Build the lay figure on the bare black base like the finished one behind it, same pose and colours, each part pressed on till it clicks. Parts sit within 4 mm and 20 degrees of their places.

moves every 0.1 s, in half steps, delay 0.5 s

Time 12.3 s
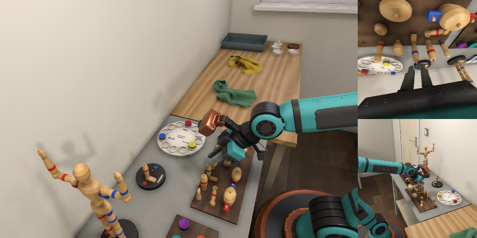C539 R515642367437577509486500401016

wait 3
R496506499
R490514499
R486520501
R487520502
R492514501
hold
hold
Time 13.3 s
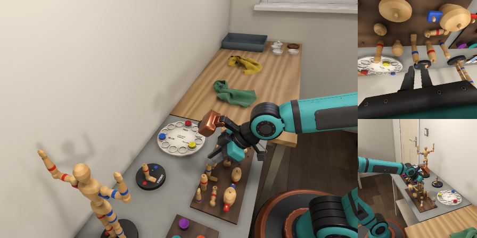C539 R515643367437577509486500401016

hold
R500498500500500500484
hold
hold
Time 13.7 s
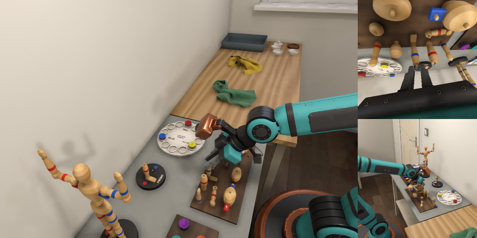C539 R513646367437577509486500401016

hold
R501496498
R500482500
R496464499
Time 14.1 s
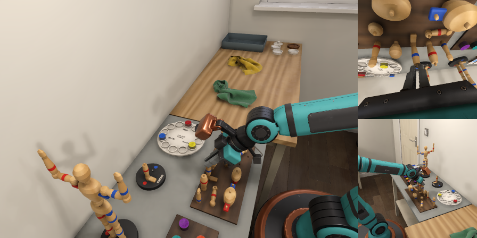C539 R513646367437577509486500401005

R476446503
R451438507
R415440515500502500500
R384450520
R361462524500504500500
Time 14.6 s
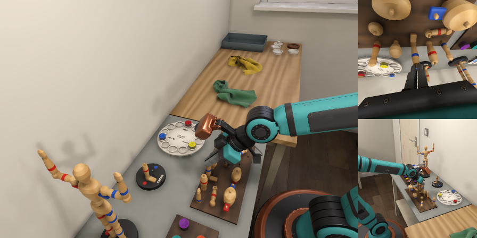C539 R513644367437577509486500401004

R351476526
R349490527500504503500
R350502525500504503500
R363518523
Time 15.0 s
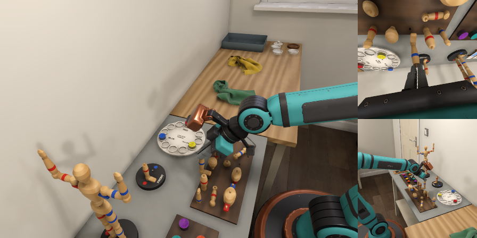C539 R505636369438578509486500401004

R381530520
R415538515502502501500
R447538509
R475526504
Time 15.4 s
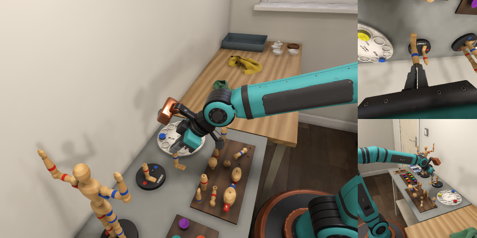C539 R479633373438578510484500401004

R490514502
R497504500
hold
hold
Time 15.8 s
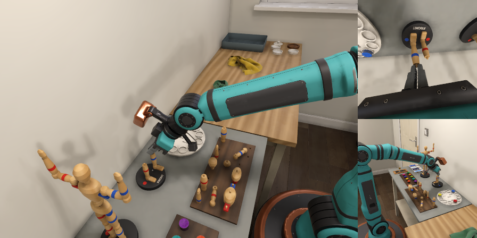C539 R464638376438578511483500401004

hold
hold
R503500500
R503504500
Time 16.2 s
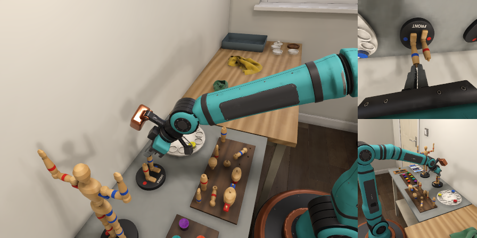C539 R461640376438577511482500402004

R503508500
R503510500
R501512498
R501512498
R501514498
R503514500
R503512500
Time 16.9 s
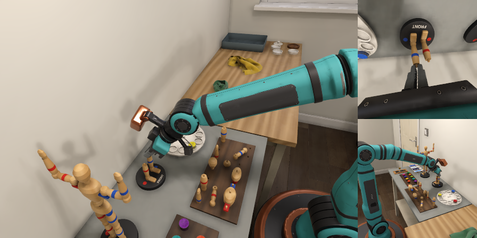C539 R461641376438577511482500402004

R503516500
R500520500498500499500
R500524500
hold
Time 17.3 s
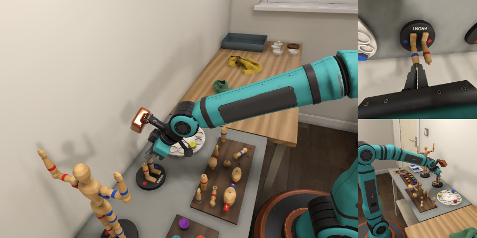C539 R461644376438577511482500402004

R500498500500500500500
R501498498500500497500
hold
hold
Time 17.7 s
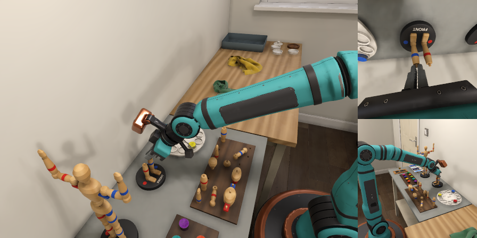C539 R461644376437577512482500402005

hold
hold
R501498498498500499511
R503496500
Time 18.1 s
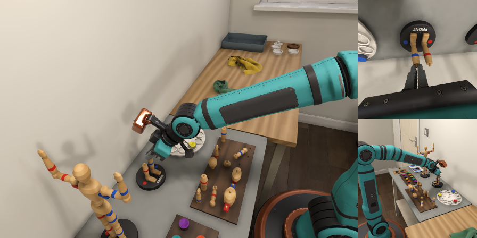C539 R461644376437576511482500402004

R510484498
R523468499
R541454502
R562448512502502501500
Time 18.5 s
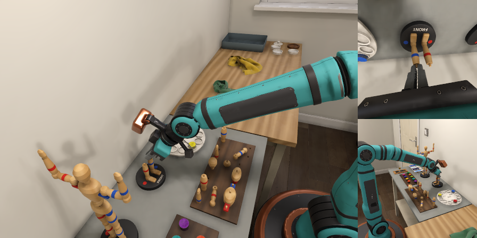C539 R462644376437577511482500402014

R588454527500506500500
R609462543500510500500
R625472552500512500500
R634480557500512500500
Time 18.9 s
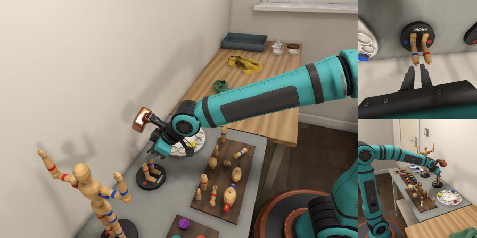C539 R463642376438577511482500402015

R635484558500514500500
R637488559500514500500
R637492559500514500500
R638494561501514498500
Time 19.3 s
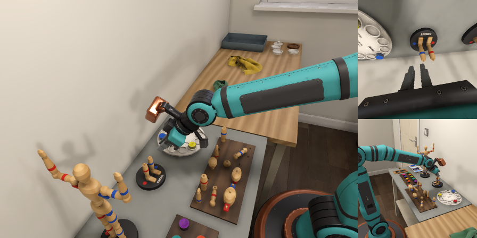C539 R476635380438577513479500402015

R638498561501516498500
R637502562501516498500
R634510565501518498500
R628520567501518498500
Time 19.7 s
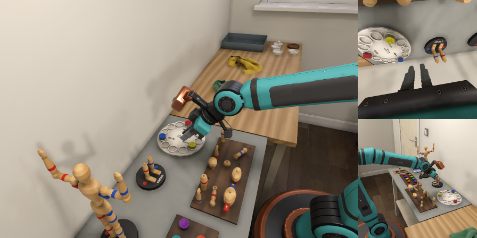C539 R497633389438577517473499404015

R608530565501518498500
R583540560501516498500
R553542549501512498500
R526540537501510498500
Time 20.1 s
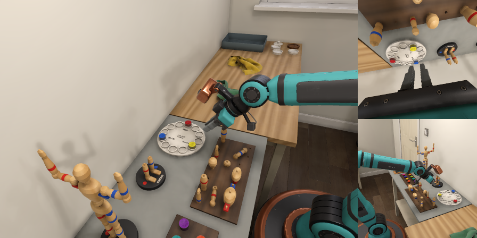C539 R520633400440577522464499407015

R510528522
hold
hold
hold
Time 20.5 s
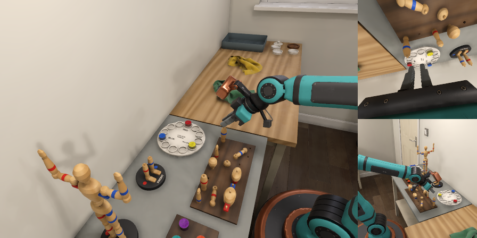C539 R535638410442577527456500410015

R500500500
hold
hold
hold
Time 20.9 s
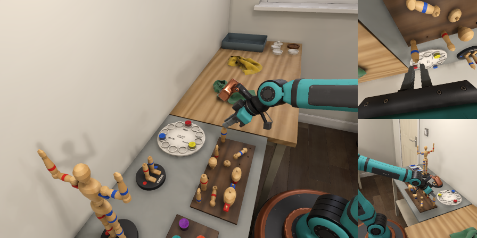C539 R536642412443577529454500411015

R497506500
R492514503
R489520506
R489520506
R493514505
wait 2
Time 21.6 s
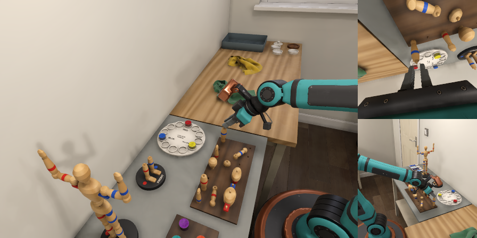C539 R535643412444577529454500411015

hold
R501498498500500500484
hold
hold
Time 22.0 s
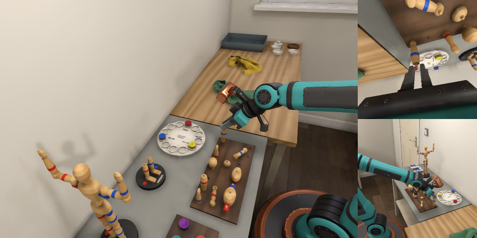C539 R534646413444577529454500411015

hold
R501496498
R501482498
R497464497
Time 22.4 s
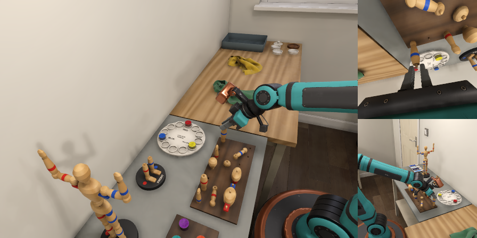C539 R534646413444577529454500411015

R481446491
R461432481
R430428468
R405428456
R387434446499500502500
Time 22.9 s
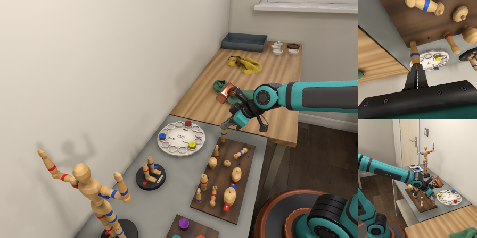C539 R533645413444577529454500411004

R380440442
R376442438
R374446437499502502500
R374448434
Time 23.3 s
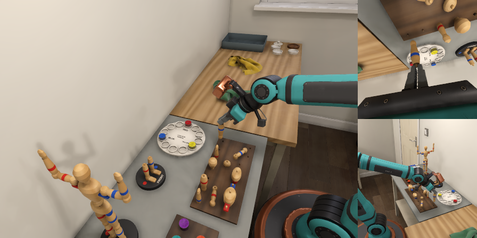C539 R529637411444577530454500411004

R372450433
R374454431
R372458430
R374468429500502503500
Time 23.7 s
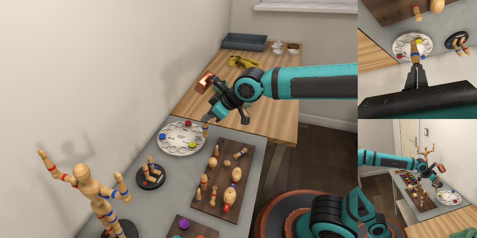C539 R511627403444578529454500411004

R374478429
R385496434
R400510441
R428524458500500500500
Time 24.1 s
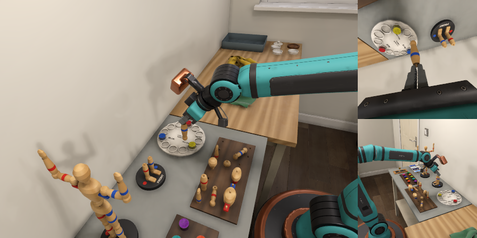C539 R489619392444578530453500412004

R456528472
R478522486
R492512493
hold
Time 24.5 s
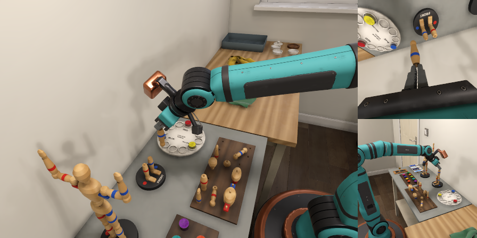C539 R469616381444577531452500413004

hold
hold
hold
hold
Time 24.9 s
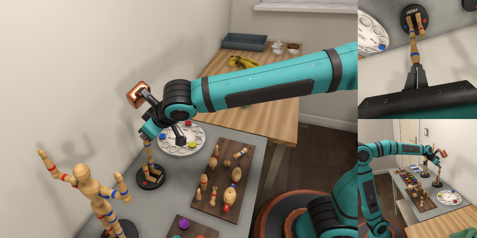C539 R462620377445577531452500413004

hold
R503498503
hold
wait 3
R503498500
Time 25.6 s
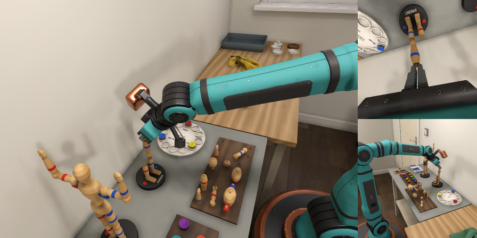C539 R461621376445577531452500412004

R503500500
R503504500
R501508498
R500510500
R500512500
R503512500
R503512500
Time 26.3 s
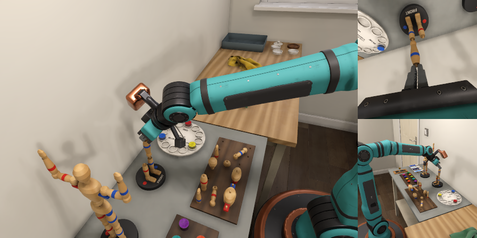C539 R462621377445577531452500412004

R503512500
R503512500
R502516501
R500522500
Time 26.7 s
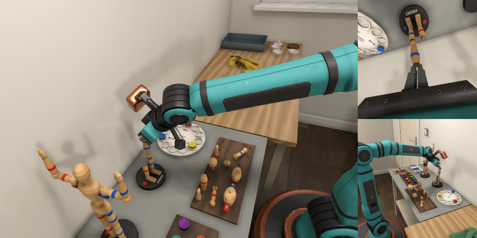C539 R461623377445577531452500412004

R500522500
hold
R500498500498500499500
hold
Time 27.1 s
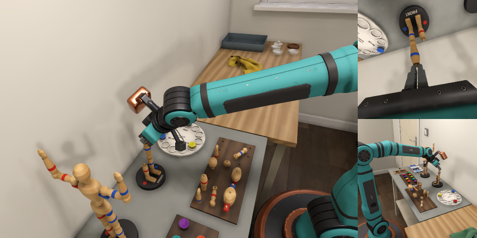C539 R462624377444577531452500413004

hold
hold
hold
hold
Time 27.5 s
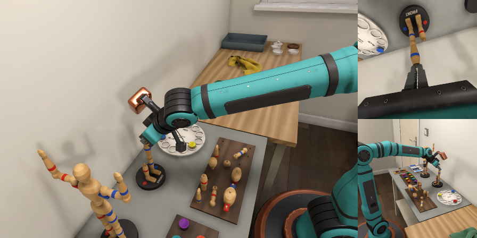C539 R462624377443576531452500412005

R503498500500500500511
R504496498
R511484496
R518472492
R534468482500490500500
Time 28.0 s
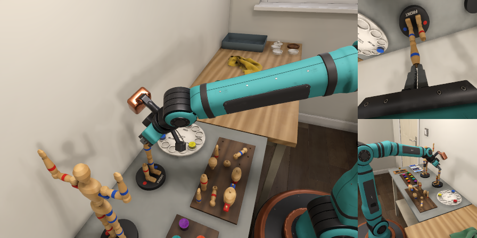C539 R461625377444577531451500413004

R549474474500480500500
R577482464500466500500
R602488457500456500500
R625500455500448500500
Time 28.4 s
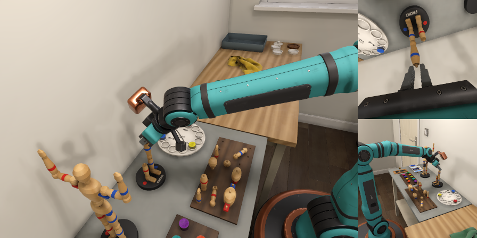C539 R462624376444577531451500413015

R635512459499446502500
R636528460499450502500
R632542462500458500500
R626558457500470500500
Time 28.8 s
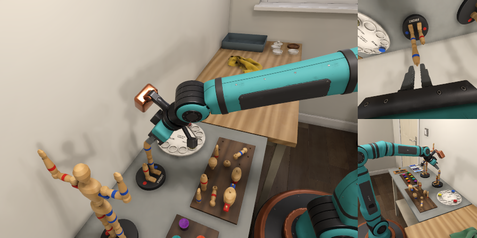C539 R472620372441577523464500407015

R615568452
R593576452
R569578455498500499500
R540568466
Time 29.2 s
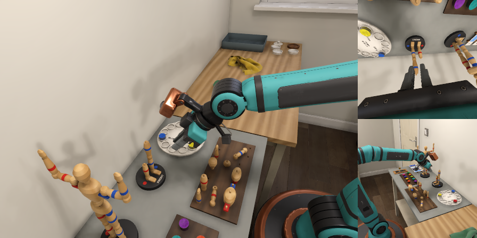C539 R493623365436577506491500400015

R517554478
R504534490
hold
hold
